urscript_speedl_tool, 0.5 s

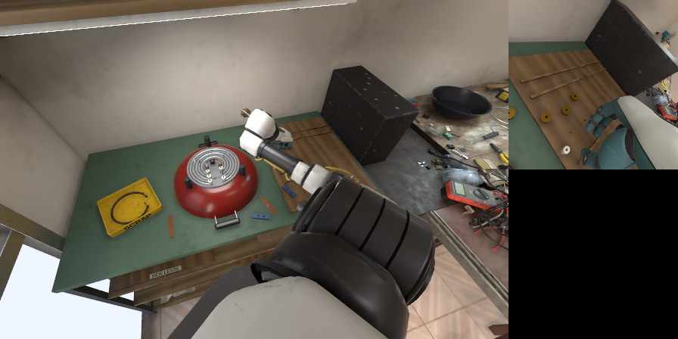R 89 610 593, 0 100 0, 78 0 63, 23, tips 15 28 124, 24 66 126, 6 66 125, -10 40 66, -21 39 59. Base. Head -51 51. Camera 732, 0 78 63, 100 0 0

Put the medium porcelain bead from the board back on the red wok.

speedl(in_tool([0.000, -0.002, 0.121, 0.00, 0.00, 0.00]), a=5)
rq_move(195)
set_thumb([0.000, 0.000, 0.000])
set_index([0.000, 0.000, 0.000])
set_middle([0.000, 0.000, 0.000])
set_ring([0.000, 0.000, 0.000])
set_little([0.000, 0.000, 0.000])
set_base([0.000, 0.000, 0.000])
set_head([0.00, 0.00])
